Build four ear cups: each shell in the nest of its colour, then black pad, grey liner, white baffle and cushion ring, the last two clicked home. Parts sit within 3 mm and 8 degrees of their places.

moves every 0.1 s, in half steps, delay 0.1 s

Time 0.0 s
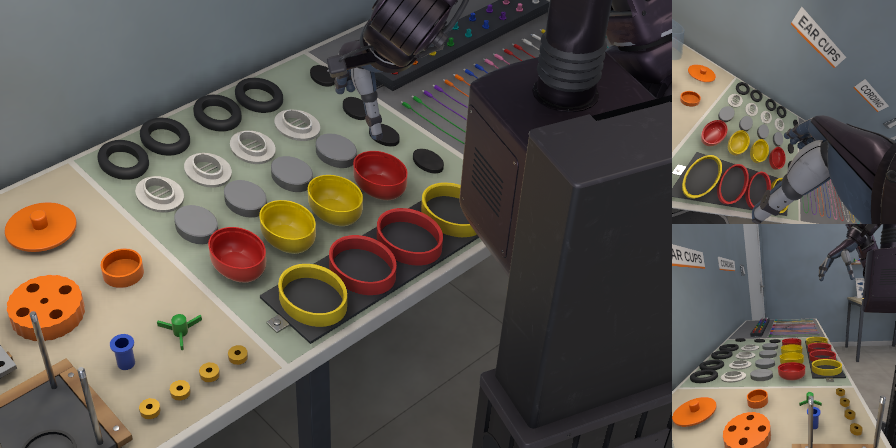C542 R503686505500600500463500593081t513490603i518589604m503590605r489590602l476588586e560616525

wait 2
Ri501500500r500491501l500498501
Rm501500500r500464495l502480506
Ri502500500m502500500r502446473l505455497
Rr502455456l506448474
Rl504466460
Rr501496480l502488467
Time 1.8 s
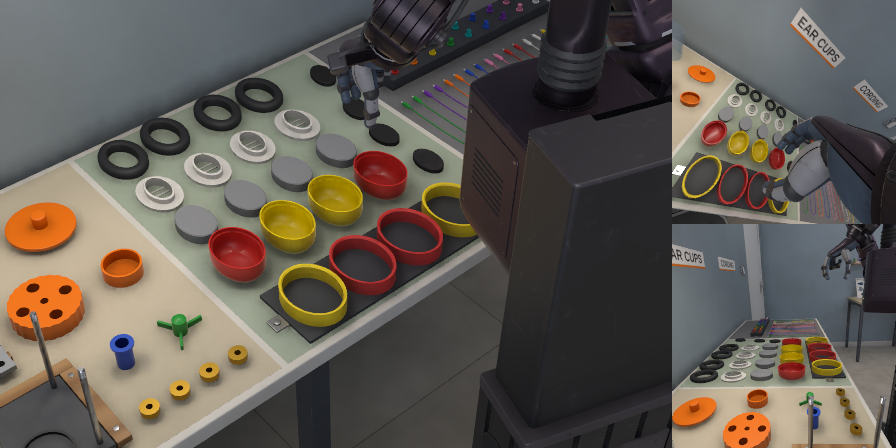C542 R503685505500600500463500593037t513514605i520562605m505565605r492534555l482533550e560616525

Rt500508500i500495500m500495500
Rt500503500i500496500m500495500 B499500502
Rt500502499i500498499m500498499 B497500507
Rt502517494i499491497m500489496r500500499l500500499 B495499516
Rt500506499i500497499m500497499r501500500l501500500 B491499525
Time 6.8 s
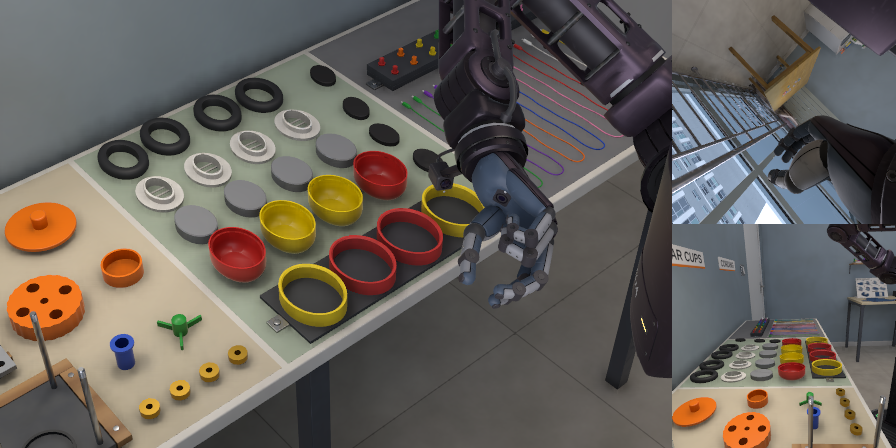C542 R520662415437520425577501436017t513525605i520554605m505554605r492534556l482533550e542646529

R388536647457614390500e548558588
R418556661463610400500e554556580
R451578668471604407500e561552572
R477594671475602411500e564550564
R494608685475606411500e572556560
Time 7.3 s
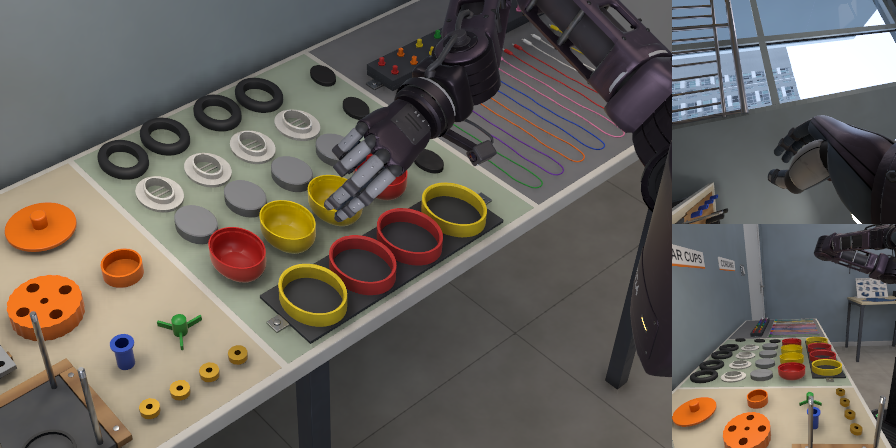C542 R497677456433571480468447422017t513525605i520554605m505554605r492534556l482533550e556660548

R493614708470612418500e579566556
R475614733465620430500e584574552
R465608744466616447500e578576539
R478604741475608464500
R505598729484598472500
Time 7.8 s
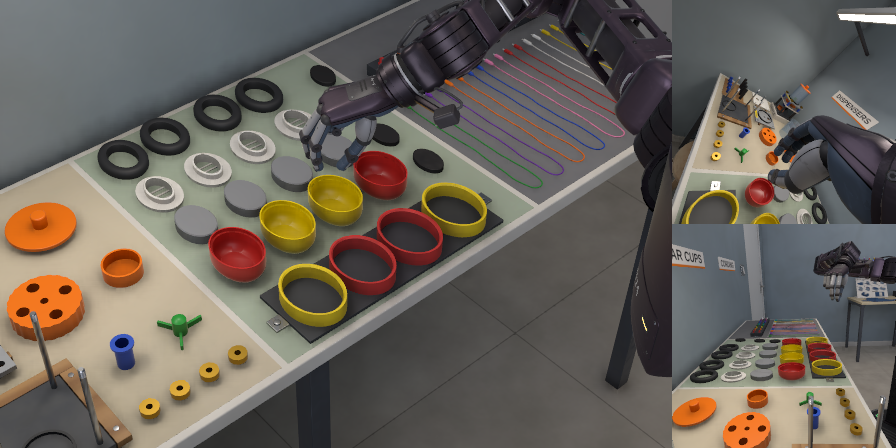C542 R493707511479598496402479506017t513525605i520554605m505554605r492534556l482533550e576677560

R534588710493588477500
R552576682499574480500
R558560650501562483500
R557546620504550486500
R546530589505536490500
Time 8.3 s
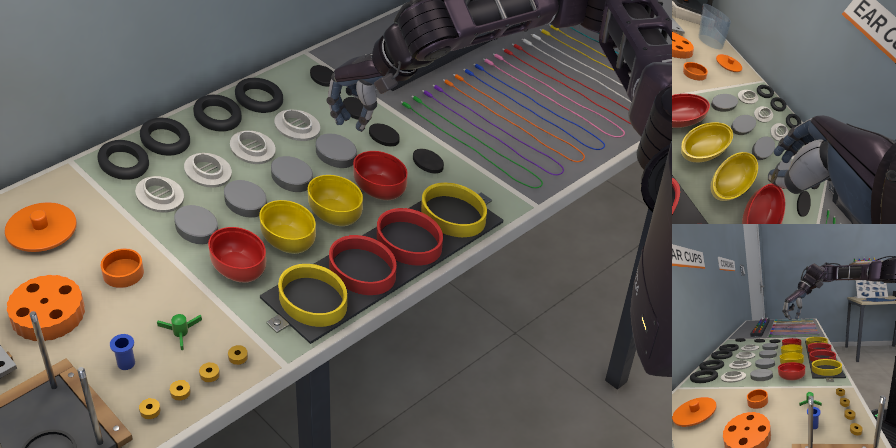C542 R505727558496600498426499567017t513525605i520554605m505554605r492534556l482533550e590682562

R531516555503522495500
R514506522503510497500
R504500505
hold
hold
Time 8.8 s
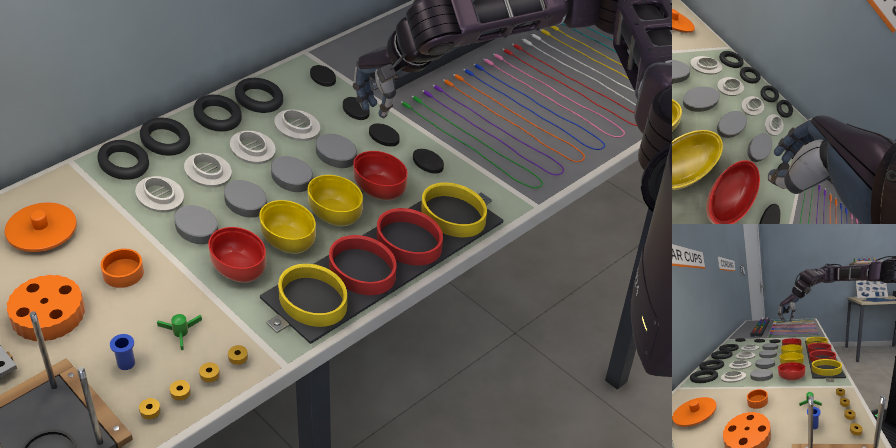C542 R510730568500600500436500577017t513525605i520554605m505554605r492534556l482533550e593682562

R499498498
hold
R497498497
hold
R499498496
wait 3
R499520498
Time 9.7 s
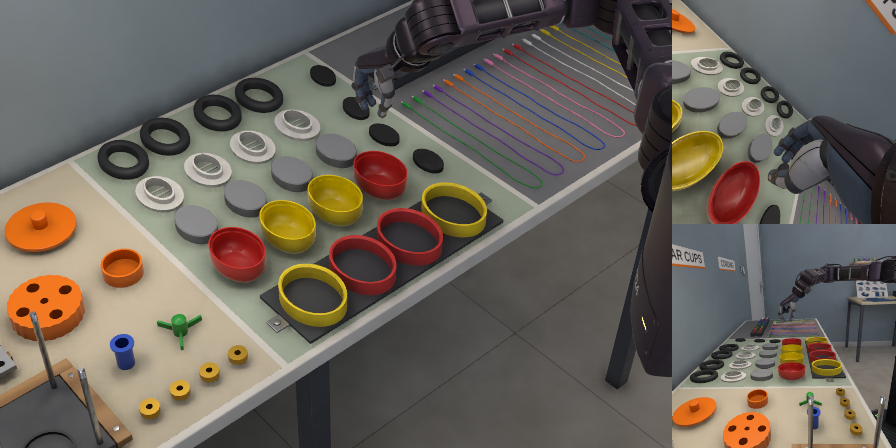C542 R510730568500600500436500577017t513525605i520554605m505554605r492534556l482533550e592682562

R499542498
R499562498
R500572497
R500564497
R500546497
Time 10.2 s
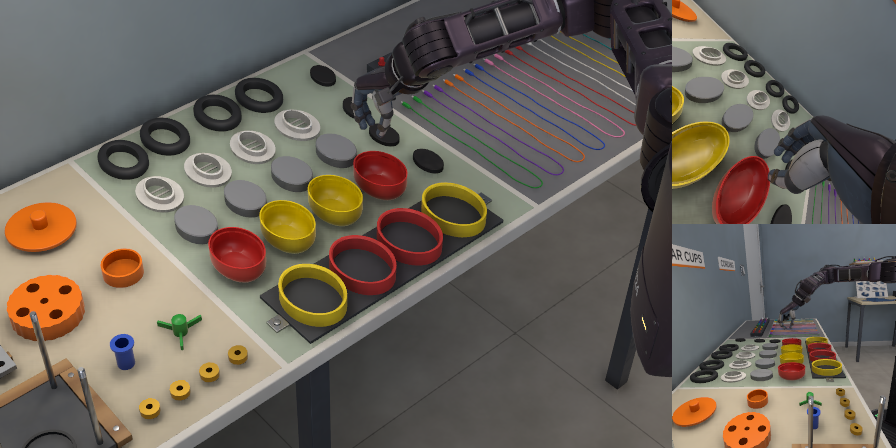C542 R510743568500600500436500577017t513525605i520554605m505554605r492534556l482533550e590684562

R502524499
hold
hold
hold
R486508512
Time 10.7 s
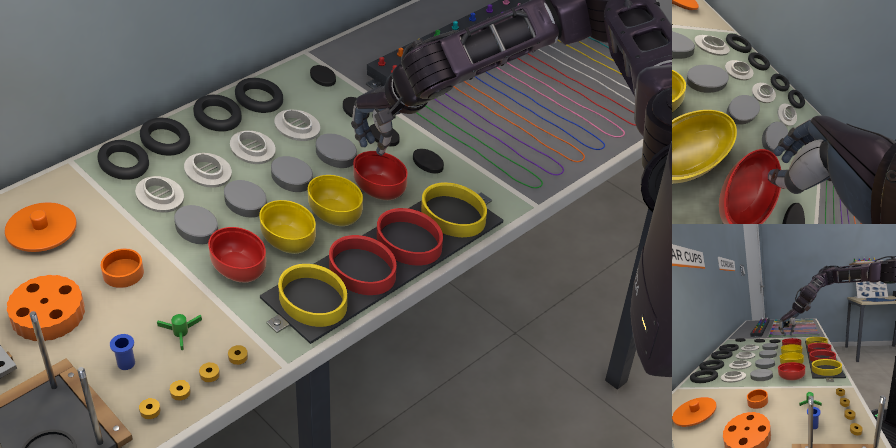C542 R510748568500600500436500577017t513525605i520554605m505554605r492534556l482533550e590685562

R475516523
R474526525
R483532517
R492532506
R498530501t500506500i500494500m500495500
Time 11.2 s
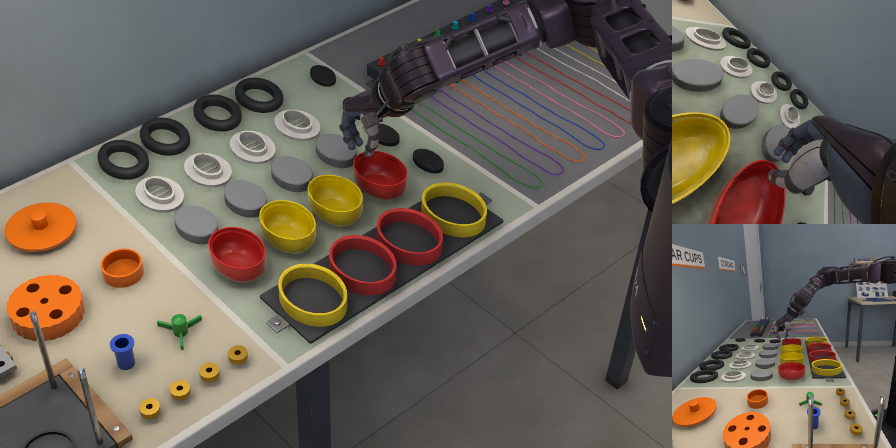C542 R505754572500600500436500577017t513525605i520554605m505554605r492534556l482533550e584686562

R500522500
R502514499t500506500i500494500m500495500
R500506497t500506500i500494500m500495500
Rt500505500i500494500m500495500
Rt500505500i500494500m500495500
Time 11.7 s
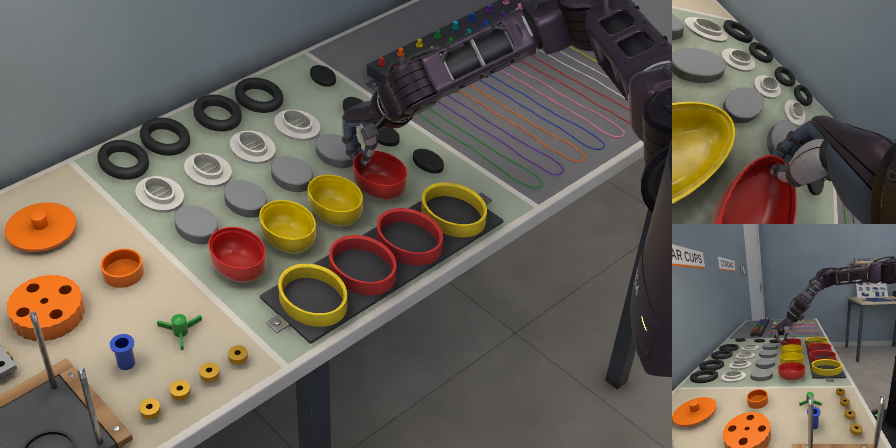C542 R505758573500600500436500577002t513532605i521546606m505547605r492534556l482533550e583687561

Rt500502499i499497499
Rt501510496i498494497m500497498r500500499l501500499
Rt502519492i497492496m499493496r500500497l500500498
Rt503526488i497491495m499491494l501500498
Ri498492496l501500498
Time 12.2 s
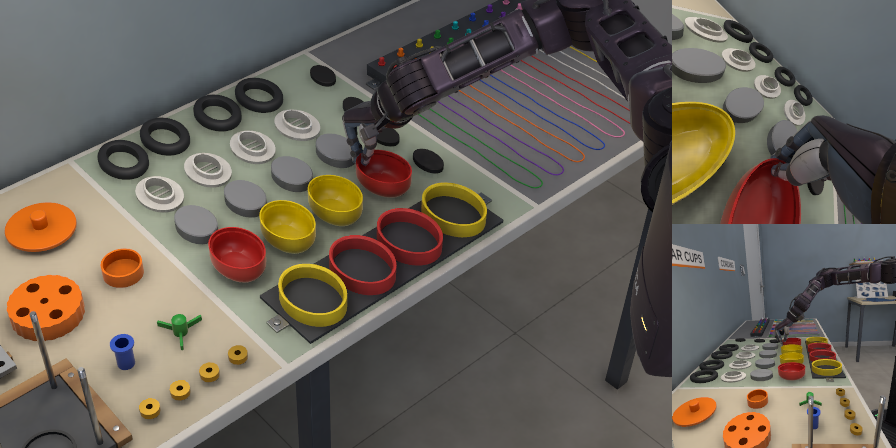C542 R505758573500600500436500577000t511532605i519542605m505545605r492534553l482533549e583687561

R500494497t505526489i498491496m500490495r500500498l501500498
R502478496t505525489r500500498
R502460490500498500500m499490495r500500498l500500498
R507444471
R514438446t506525489i498493497m497489494r500500498l500500498
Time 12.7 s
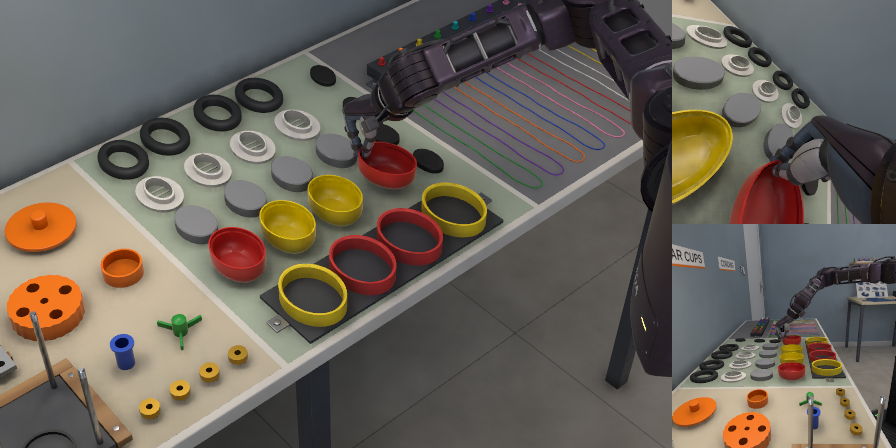C542 R506751570500600500435500576000t510533605i520541605m507545605r492534551l482533546e586686562

R520446425500498500500
R524458411
R525476403t507525488r500501498l500501498
R525488400
R521502417499498498500
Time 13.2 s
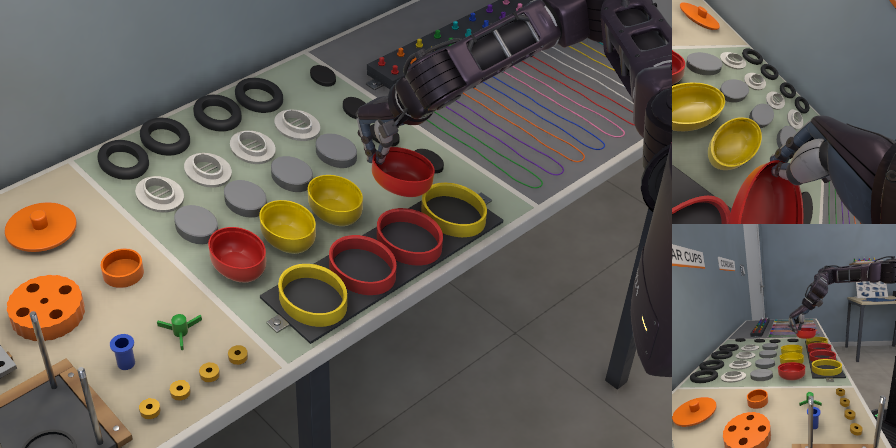C542 R512742549500600500434499575000t511532605i520541605m508545605r492534548l482534543e587685562

R515508440i497494497m496488493r499501499l500501499
R508508467
hold
hold
Rt508526488i499493497r500501500
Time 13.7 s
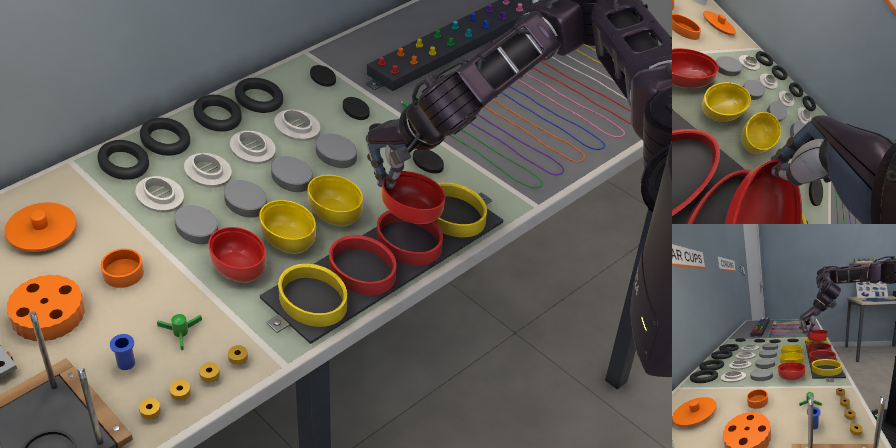C542 R514743541500600500434500575000t511532605i519541605m508544605r491535547l482535543e584686562

hold
R500502494500502500500e496492501
R502506493500508500500
R504508492500514500500i498495497e482486500
R505508493500516500500
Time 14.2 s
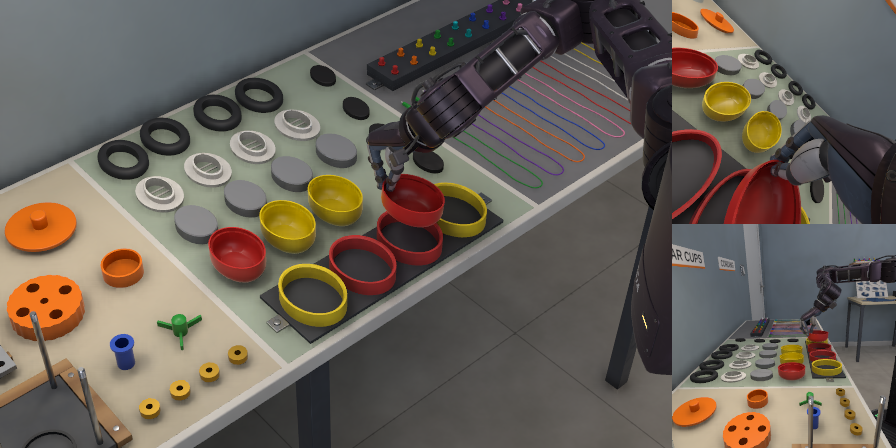C542 R514745540500600500437500578000t512532605i520541605m507544605r491536547l482535543e582684561

R503506495500516500500
R505514496500520500500
R505532496502526499500
R503542497502528499500e439470481
R502536499502518499500e456480485
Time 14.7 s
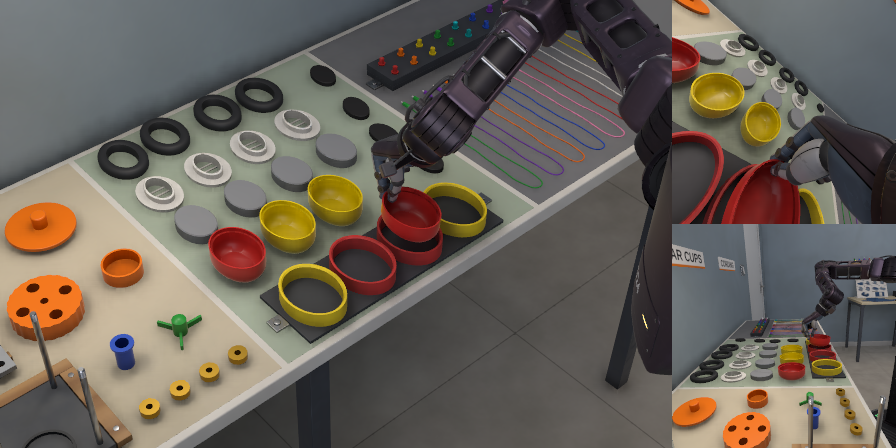C542 R515749540500600500451500587000t512532605i520541605m507544605r491536547l482535543e575678560

R502526499
R503518497t508527488m497487493
R503514497t505517494i499497499m497492496
R500508497t501503499i500499500m500498499
R499504496t501498500i500501501m503501500
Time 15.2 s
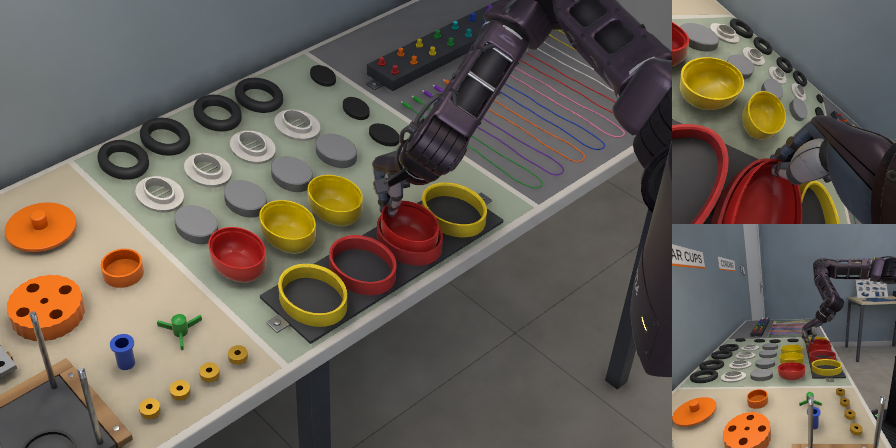C542 R515755540500600500456500590000t512532605i521542605m505545605r491536547l482535543e568676558

R499502496t501496500i500503501m502503500
Rt501493499i500509500m502508499r500499501l500499501
Rt501492499i500513499m500510499r500499504
Rt500496499i500513500m499505500r500499503l500498504
Rt500499500i499505500m498501501r500499506
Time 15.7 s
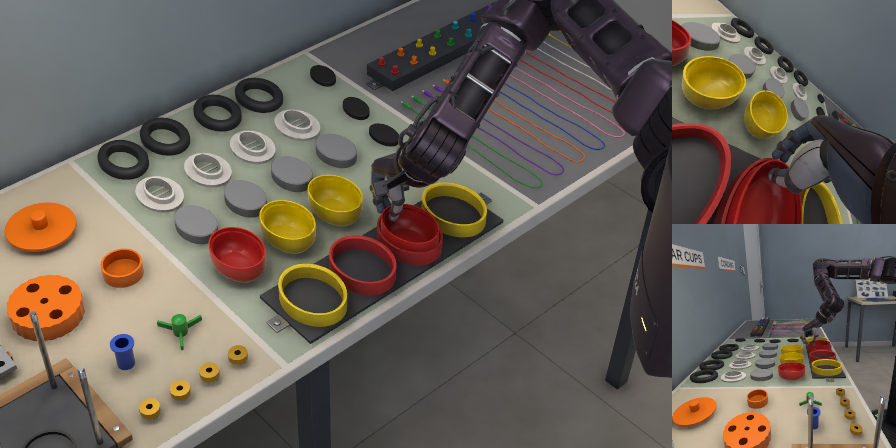C542 R515756540500600500456500590015t513524604i521551605m508554604r492535549l482534544e568676557

Rt500502500m498499501
Rl501500504
R502500499r500500502
hold
hold
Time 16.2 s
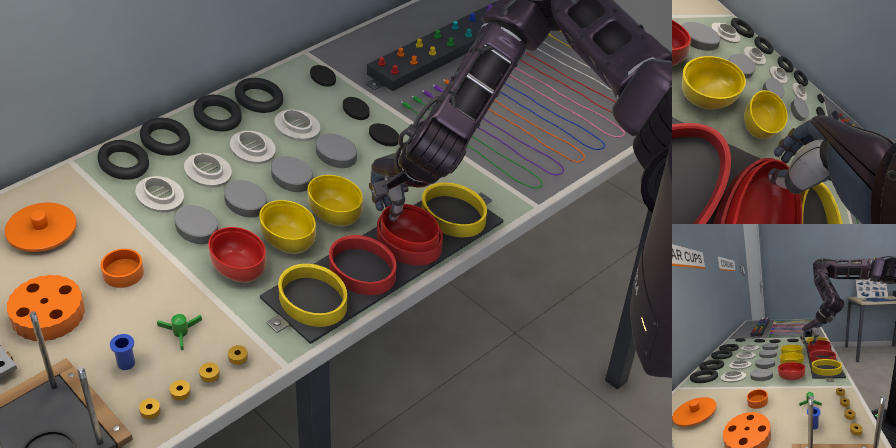C542 R515756540500600500456500590015t513526604i520553606m505553605r492534555l482533550e568677558

R502498499
hold
Rt500499500i500501500m500501500
R495480497
R483458496500496500500
R454452495500490500500
